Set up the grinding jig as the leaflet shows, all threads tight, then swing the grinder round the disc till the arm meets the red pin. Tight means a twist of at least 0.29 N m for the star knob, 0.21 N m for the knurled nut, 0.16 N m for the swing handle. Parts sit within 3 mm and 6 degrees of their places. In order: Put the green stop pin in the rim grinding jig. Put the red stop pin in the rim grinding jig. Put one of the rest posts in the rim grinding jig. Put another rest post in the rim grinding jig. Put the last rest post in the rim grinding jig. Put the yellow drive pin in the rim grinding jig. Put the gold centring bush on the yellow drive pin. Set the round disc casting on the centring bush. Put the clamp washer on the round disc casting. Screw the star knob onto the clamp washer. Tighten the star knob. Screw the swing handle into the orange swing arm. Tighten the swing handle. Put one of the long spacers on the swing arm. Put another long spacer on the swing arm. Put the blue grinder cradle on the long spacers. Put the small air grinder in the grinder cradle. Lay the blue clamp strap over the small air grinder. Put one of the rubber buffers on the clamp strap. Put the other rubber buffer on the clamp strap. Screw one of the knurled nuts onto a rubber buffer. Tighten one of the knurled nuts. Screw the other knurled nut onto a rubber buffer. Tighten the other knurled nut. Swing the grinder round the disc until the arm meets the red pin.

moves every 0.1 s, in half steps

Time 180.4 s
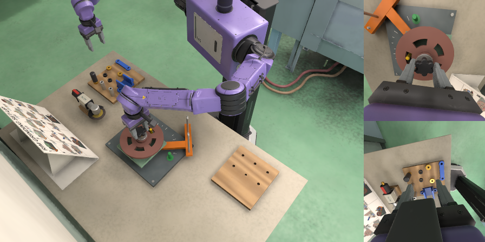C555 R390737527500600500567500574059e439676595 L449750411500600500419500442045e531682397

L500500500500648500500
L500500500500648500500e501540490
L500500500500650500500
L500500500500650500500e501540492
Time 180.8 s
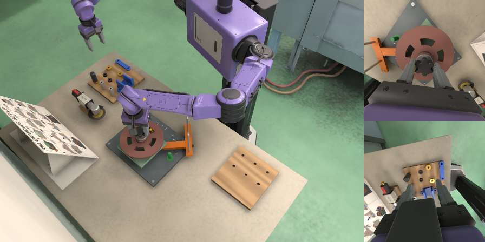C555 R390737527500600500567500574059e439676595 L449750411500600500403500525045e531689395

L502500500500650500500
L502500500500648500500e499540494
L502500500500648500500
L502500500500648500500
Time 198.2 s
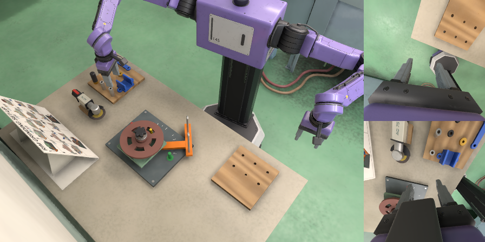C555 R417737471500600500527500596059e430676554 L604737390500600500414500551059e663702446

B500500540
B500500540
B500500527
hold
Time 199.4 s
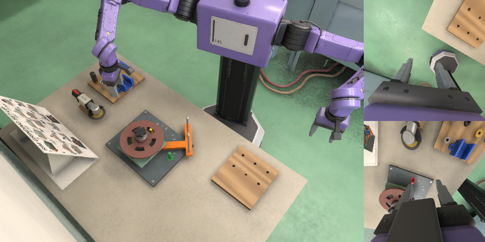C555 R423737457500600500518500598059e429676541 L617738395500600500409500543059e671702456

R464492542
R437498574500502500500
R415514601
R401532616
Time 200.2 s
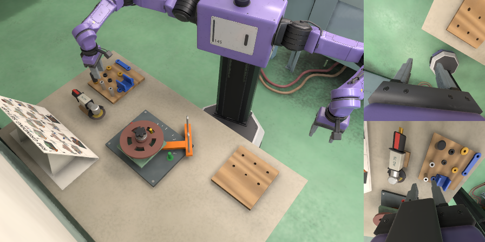C555 R395746490500600498519502598036e427696567 L618738395500600500409500543059e671702456

R405566614504502500500e517590549
R419564598e518566536
R437554576e515540527
R462540546502502502500
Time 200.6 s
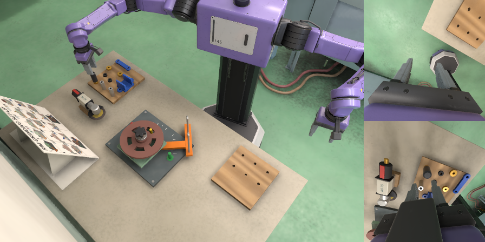C555 R382756505501600499520501598036e430709573 L618737395500600500409500543059e671702456

R478528524
hold
hold
hold
hold
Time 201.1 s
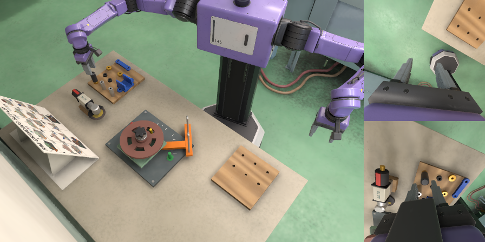C555 R380759507500600500521500598036e431711574 L618738395500600500409500543059e671702456

hold
R500500500
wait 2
R498514502
R498526504
R498538504
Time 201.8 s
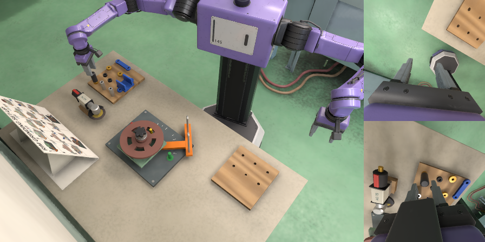C555 R380761508501600500521500598036e431711574 L618738395500600500409500543059e671702456

R498538502
hold
R500512500
hold
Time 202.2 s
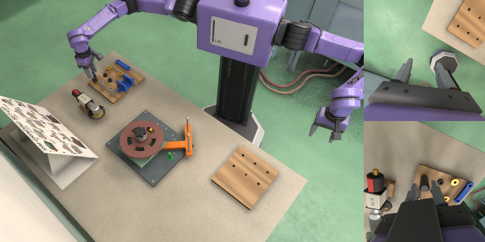C555 R380765508501600500521500598036e431712575 L618738395500600500409500543059e671702456

hold
hold
R500500500500500500464
hold
hold
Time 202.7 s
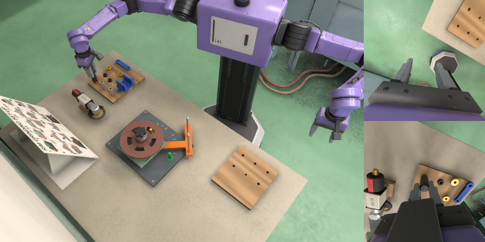C555 R380765508500600500521500598025e431712575 L618738395500600500409500543059e671702456

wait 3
R500494500
R500482500
R502464498
R508446495500496500500
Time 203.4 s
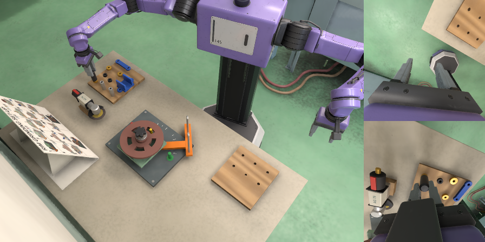C555 R380762508500600500521500598025e431711575 L618738395500600500409500543059e671702456

R527430483500488500500
R553420469500476500500
R582418450500464500500
R606426433500452500500
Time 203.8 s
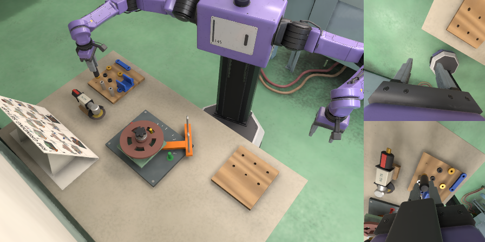C555 R389749502500600499506501600025e430709574 L618738395500600500409500543059e671702456

R621438424502444500500
R633452419502440500500
R635462417500440498500
R639470416500438498500
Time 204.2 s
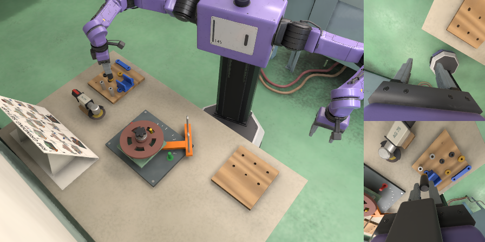C555 R411741488499600500473499596025e428702570 L618738395500600500409500543059e671702456

R638478414500438498500
R640484414500438498500
R640488414498438498500
R640492414498436496500
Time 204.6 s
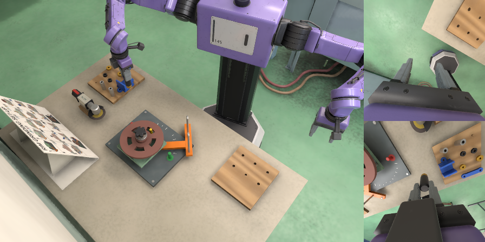C555 R431738476499600501444499583025e426688559 L618738395500600500409500543059e671702456

R640496414498436496500
R640502414500436496500
R640506412498438498500
R640508412498438498500
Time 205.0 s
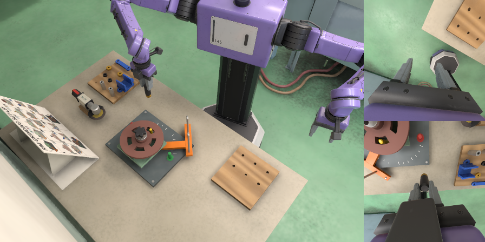C555 R457738459499600501415499553025e428676540 L618738395500600500409500543059e671702456

R640512412498438498500
R638516414498438498500
R636524414498438498500
R633530417498440496500
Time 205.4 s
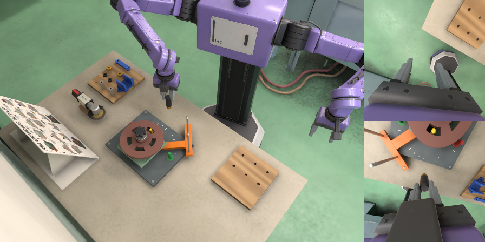C555 R480741445499600500402499520025e436670518 L618738395500600500409500543059e671702456

R618536428500448496500
R593540443498458498500
R561538462498472498500
R532530479
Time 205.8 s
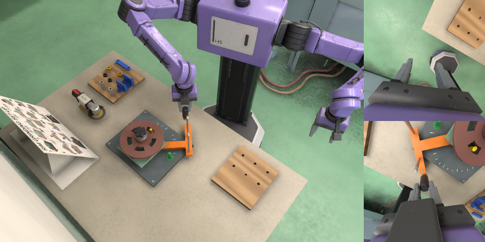C555 R495747436500600500400500496025e446672502 L618738394500600500409500543059e671702456

R513520491498494498500
hold
hold
hold
hold
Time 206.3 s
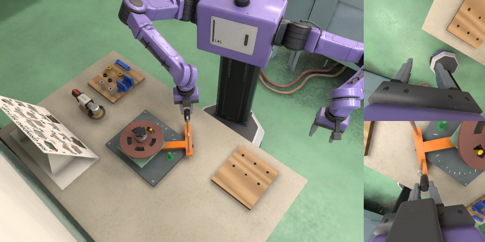C555 R496749435500600500400500495025e446673500 L618738395500600500409500543059e671702456

hold
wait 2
R500518502
R500536502
R500554502
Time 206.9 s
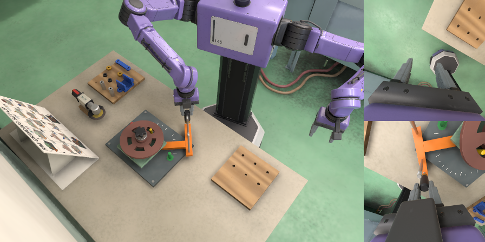C555 R496753435500600500400500495025e446674499 L618738395500600500409500543059e671702456

R500554502
R500542500
R500528502
hold
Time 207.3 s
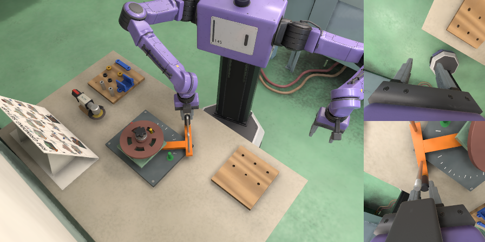C555 R496760435500600500400500495025e446678498 L618738395500600500409500543059e671702456

hold
R500502500
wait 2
R500502500500546500500
R500502500500592500500
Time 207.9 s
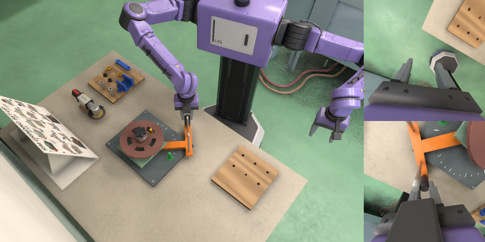C555 R496760435500600500400500506025e446678498 L618738395500600500409500543059e671702456

R500502500500630500500
R500502500500640500500
R500502500500644500500
R500502500500644500500
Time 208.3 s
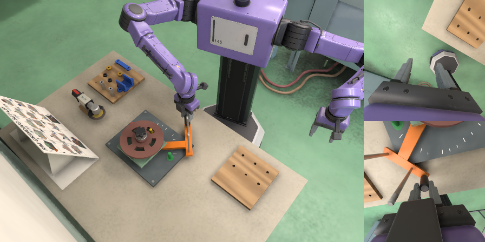C555 R496760435500600500428500569025e446679498 L618738395500600500409500543059e671702456

R500502500500644500500
R500502500500644498500
R500502500500644498500
R500502500500644500500e492518501
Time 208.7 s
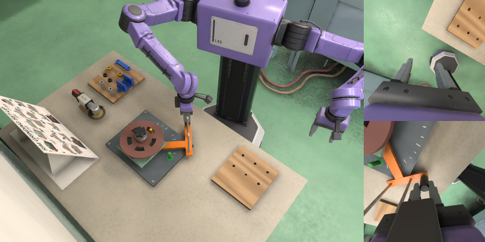C555 R496760435500600500513500599025e445680498 L618738395500600500409500543059e671702456

R500502498500644500500
R500502498500644500500
R500502498500644500500
R500502498500644500500
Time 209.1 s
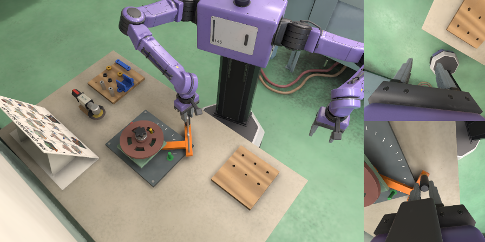C555 R496760435500600500582500557025e444683497 L618737395500600500409500543059e671702456

R500502500500644500500
R500502500500644500500
R500502500500644500500
R498500500500644500500
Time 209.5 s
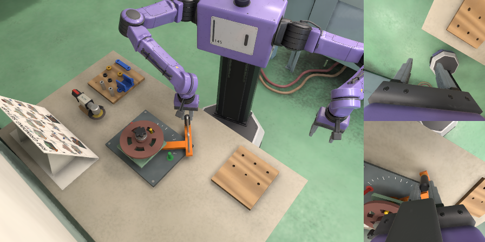C555 R496760435500600500597500478025e443685497 L618738395500600500409500543059e671702456

R498500500500644500500
R498500500500642500500
R498500500500642500500
R498500500500642500500
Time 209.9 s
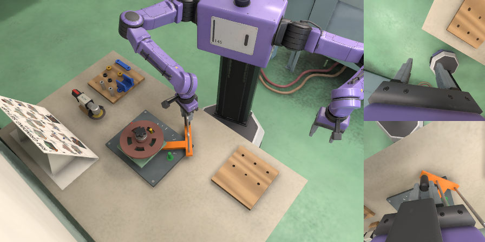C555 R496760435500600500549500413025e442688498 L618738395500600500409500543059e671702456

R500500500500642500500
R500500500500642500500
R500500500500642500500
R500500500500644500500
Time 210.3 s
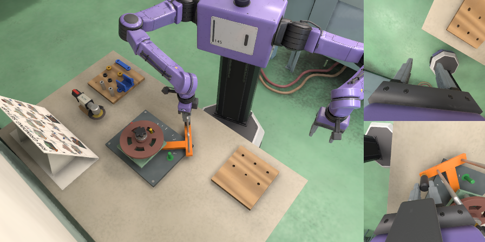C555 R496760435500600500469500405025e442690498 L618738395500600500409500543059e671702456

R500500500500644500500
R500500500500636500500
R500500500500596500500
hold
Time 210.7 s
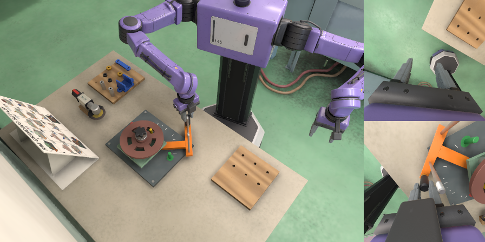C555 R496760435500600500414500449025e441693498 L618738395500600500409500543059e671702456

R500500500500516500500
hold
hold
R500500500500452500511
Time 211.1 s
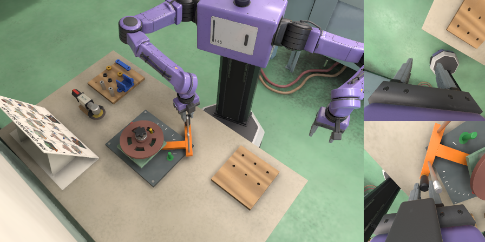C555 R496760435500600500413500451025e441694498 L618738395500600500409500543059e671702456

R500500500500406500500
R500500500500368500500
R500500500500360500500
R498500500500358500500
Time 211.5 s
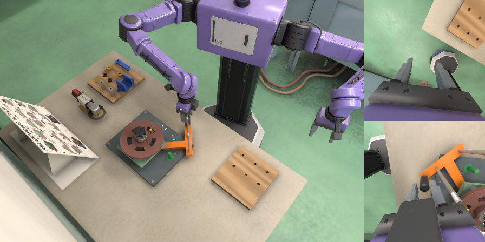C555 R496760435500600500467500406036e441691498 L618738395500600500409500543059e671702456

R500498500500356500500
R500498500500356500500
R500498500500356500500
R500500502500356500500
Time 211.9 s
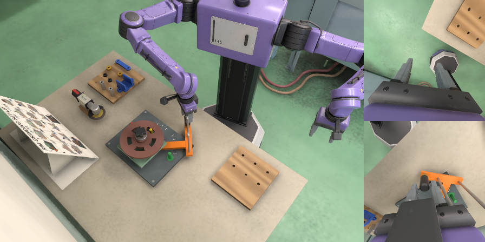C555 R496760435500600500548500412036e442688498 L618738395500600500409500543059e671702456

R500500500500356500500
R500500502500356500500
R500500500500356500500
R500500500500356500500
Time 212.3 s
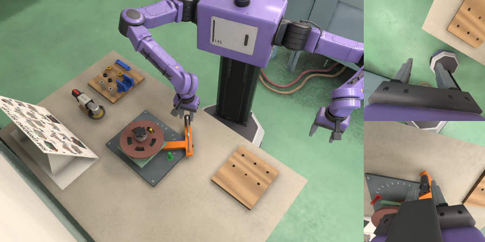C555 R496760435500600500597500478036e443685498 L618738395500600500409500543059e671702456

R500500500500356500500
R500498500500358498500
R500500500500358498500
R500500500500358498500
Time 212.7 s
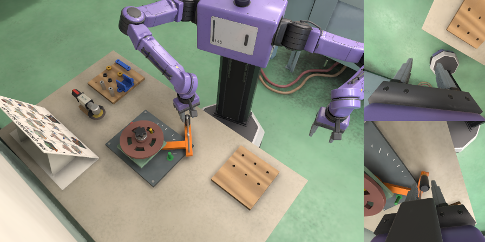C555 R496760435500600500582500557036e444683498 L618738395500600500409500543059e671702456

R500498500500356500500
R500498500500356500500
R500500500500356500500
R500500500500356500500
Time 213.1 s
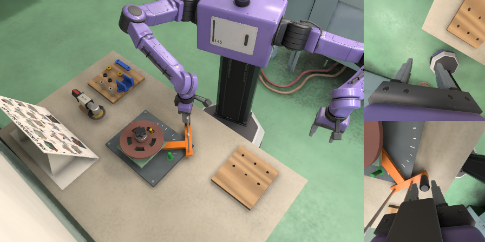C555 R496760435500600500512500599036e445681497 L618738395500600500409500543059e671702456

R500500500500356500500
R498498500500356500500
R498500500500356500500
R500500500500356500500
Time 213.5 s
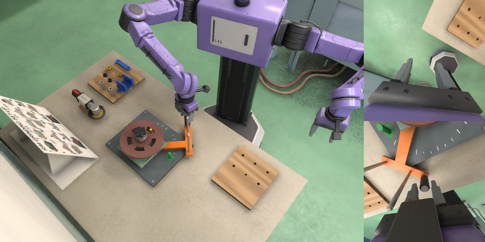C555 R495760435500600500434500575036e446679497 L618738395500600500409500543059e671702456

R500500500500356500500
R500498500500358500500
R500498500500364500500
R500500502500404500500
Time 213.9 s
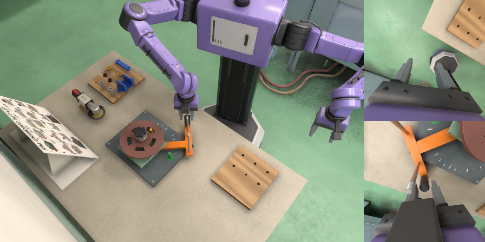C555 R496760435500600500400500503036e446678498 L618738395500600500409500543059e671702456

R500500502500448500500
hold
hold
R500500500
R500500500500508500464
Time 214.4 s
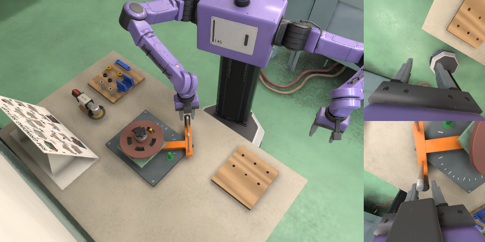C555 R496760435500600500401500489036e446678498 L618738395500600500409500543059e671702456

R500500500500548500500
R500500500502592500500
R500500500502628500500
R500500500500640500500
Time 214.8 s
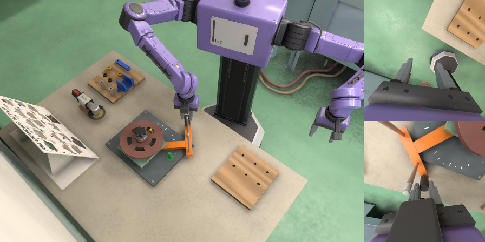C555 R496760435500600500405500530025e446678497 L618738395500600500409500543059e671702456

R500500500500642500500
R500500500500644500500e492514501
R500500500500644500500
R500500500500644500500
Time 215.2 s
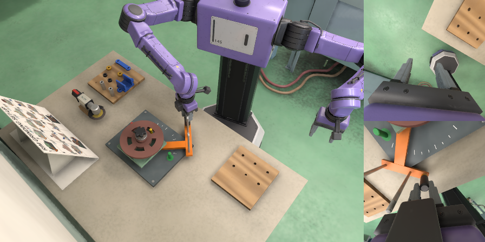C555 R496760435500600500449500586025e445680497 L618738395500600500409500543059e671702456

R500500500500644500500
R500500500500644500500
R500500500500644500500
R500500500500642500500
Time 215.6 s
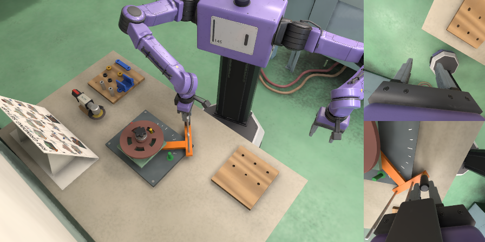C555 R496760435500600500530500595025e444682498 L618738395500600500409500543059e671702456

R500500500500642500500
R500500500500644500500
R500500500500644500500
R500500500500644500500
